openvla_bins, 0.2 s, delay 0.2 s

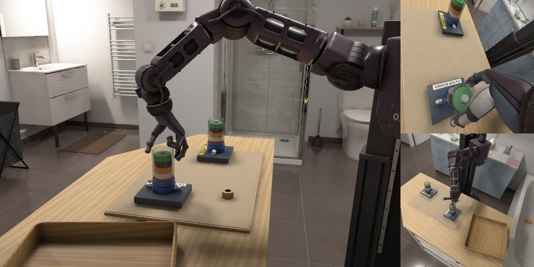R -97 51 932, -31 94 14, 86 22 46, 73, tips 12 -3 104, 20 82 105, 6 82 105, -8 34 56, -18 33 50. Base. Camera 1282, 0 -96 -29

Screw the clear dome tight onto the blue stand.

128 128 128 129 52 106 231 128 128 128 128 128 128 128 128 128 128 128 128 128 128 128 128 128 128
